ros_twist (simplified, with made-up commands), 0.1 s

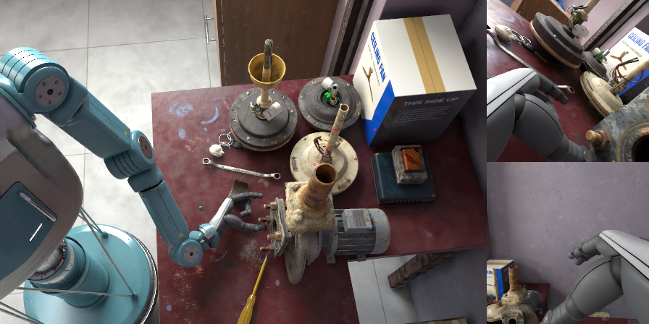R 425 -83 556, -12 79 -60, 81 43 40, 96, tips 15 -12 123, 21 106 124, 4 106 125. L 410 441 41, 73 66 -15, 68 -72 17, 53, tips 15 -1 125, 15 -93 126, 6 -44 74. Camera 633 92 1256, -26 32 -91, 78 63 0

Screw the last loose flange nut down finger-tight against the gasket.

right_twist: {linear: {x: 0.000, y: 0.000, z: 0.000}, angular: {x: 0.00, y: 0.00, z: 0.00}}
right_gripper: {position: 0.096}
right_thumb: {thumb_x: 0.000, thumb_y: 0.000, thumb_z: 0.000}
right_index: {index_x: 0.000, index_y: 0.000, index_z: 0.000}
right_middle: {middle_x: 0.000, middle_y: 0.000, middle_z: 0.000}
left_twist: {linear: {x: 0.034, y: -0.025, z: 0.060}, angular: {x: 0.00, y: 0.00, z: 0.00}}
left_gripper: {position: 0.051}
left_thumb: {thumb_x: 0.000, thumb_y: 0.000, thumb_z: 0.000}
left_index: {index_x: 0.000, index_y: 0.000, index_z: 0.000}
left_middle: {middle_x: 0.000, middle_y: 0.000, middle_z: 0.000}
